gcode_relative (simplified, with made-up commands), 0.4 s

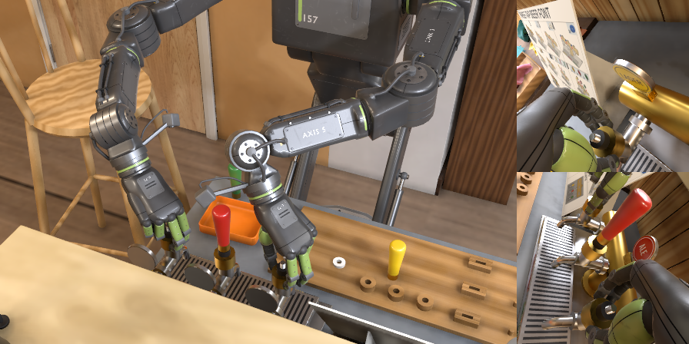R 627 -109 152, 0 1 -100, 42 91 0, 30, tips 16 24 124, 24 70 125, 5 69 125, -10 42 56, -22 41 51. L 627 111 153, 1 -1 -100, -42 -91 0, 30, tips 14 -24 124, 25 -68 125, 6 -69 125, -10 -42 56, -22 -42 51. Base. Camera 1284 384 985, -69 -33 -65, -42 91 -2

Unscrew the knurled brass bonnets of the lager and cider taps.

T1 G91 G1 X0.1 Y0.3 Z-0.3 A-0.2 B-0.2 C-19.3 S39.5
T1 M100 (thumb) 0.8 -20.6 3.7
T1 M100 (index) 1.2 12.6 2.1
T1 M100 (middle) -0.1 11.7 3.1
T2 G91 G1 X0.2 Y-0.6 Z0.6 A0.0 B0.1 C-19.3 S40.8
T2 M100 (thumb) -1.7 21.4 4.3
T2 M100 (index) 0.8 -14.4 2.2
T2 M100 (middle) -0.1 -13.3 3.3
T2 M100 (ring) 0.5 0.5 1.4
